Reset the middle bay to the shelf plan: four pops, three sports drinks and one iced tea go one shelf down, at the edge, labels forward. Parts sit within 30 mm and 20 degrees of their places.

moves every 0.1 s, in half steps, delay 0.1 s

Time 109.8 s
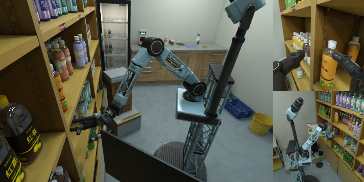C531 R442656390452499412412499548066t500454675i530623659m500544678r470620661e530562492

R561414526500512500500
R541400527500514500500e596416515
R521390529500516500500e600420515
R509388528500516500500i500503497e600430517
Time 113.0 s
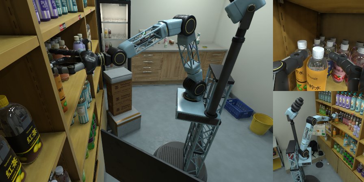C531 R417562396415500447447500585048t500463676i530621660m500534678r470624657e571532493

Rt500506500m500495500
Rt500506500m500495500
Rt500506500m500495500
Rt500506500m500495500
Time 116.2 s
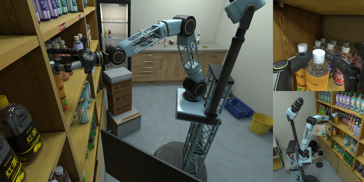C531 R418560395415500447447500585023t500476675i530594676m500522677r470594676e571532492

R566498508
R576500510
R580506512
R580516512
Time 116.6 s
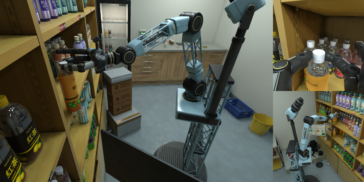C531 R432560397415500447447500585023t500476675i530594676m500522677r470594676e581527495

R570532510
R558546506
R542562505
R530576505
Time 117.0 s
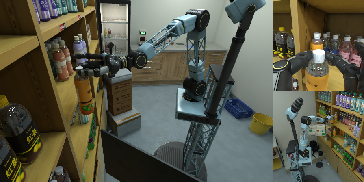C531 R445568399415500447447500585023t500476675i530594676m500522677r470594676e591524498

R516590502
R506600500
R498608500
R498608500e447522468
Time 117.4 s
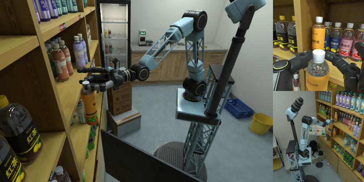C531 R448587399415500447447500585023t500476675i530594676m500522677r470594676e587525496

R500608500e445524464
R502608500e441528464
R500610502e437534466
R500610502
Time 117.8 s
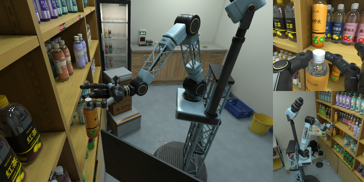C531 R448609399415500447447500585023t500476675i530594676m500522677r470594676e576530489

R502608500
R500606500
R490598500
R480588499
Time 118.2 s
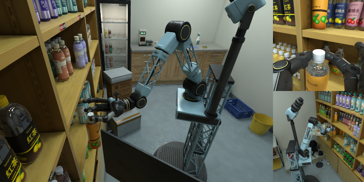C531 R448631399415500447447500585023t500476675i530594676m500522677r470594676e562538483

R466572497e441552468
R454562495
R440548492
R430538494
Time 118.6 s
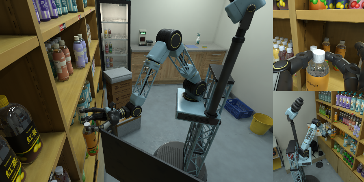C531 R440646398415500447447500585023t500476675i530594676m500522677r470594676e550549477

R426522494
R426512492
R434504492
R446506496
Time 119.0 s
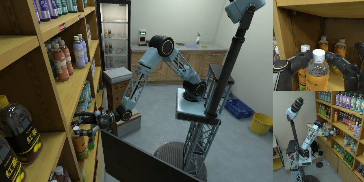C531 R425652396415500447447500585023t500476675i530594676m500522677r470594676e540558475

R460504497
R472504497e488518492
R486506498
R498510500
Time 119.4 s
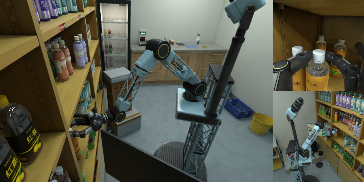C531 R417654395415500447447500585023t500476675i530594676m500522677r470594676e535563475

R502506502
R502506502
R502506500
R500506500
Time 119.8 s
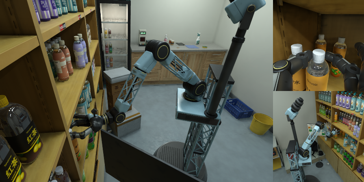C531 R417655395415500447447500585023t500476675i530594676m500522677r470594676e534564474

hold
R502506502
R502506502
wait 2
R502510502t500512496m500480493
R502512502t500501500m500499500
Rt500499500m500501500
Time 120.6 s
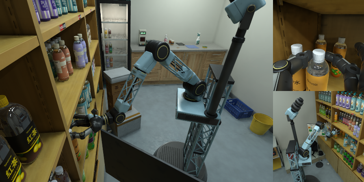C531 R417655395415499447447500585024t500475675i530594676m500523678r470594676e534565474

R500510502502500500500
Rt500500499m500500499
R502500502t500500499i500502499r500502499
Rt500496500i500506498m500505500r500506497
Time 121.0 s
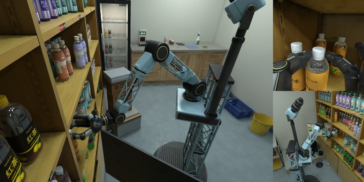C531 R417657395415499447447499585028t500473676i530594676m500525678r470594676e533565474

Rt500491500i500517491m500508500r500516491
Rt500488500i500520489m500509501r500520488
R500500500t500493500i500519488r500519487
Rt500497500i500513490m500503500r500514490
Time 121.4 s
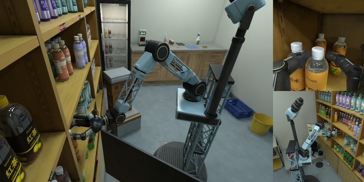C531 R417657395415500447447499585042t500466676i530609668m500532678r470608669e533565474

Ri500508493
Ri500504496r500505496
R500500500r500503498
hold
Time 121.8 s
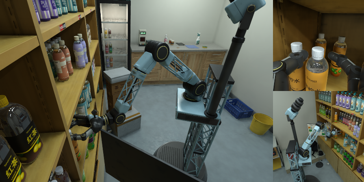C531 R417657395415500447447499585048t500463676i530619662m500534678r470623658e533565474

Rr500501499
R500500500
hold
Rr500504497
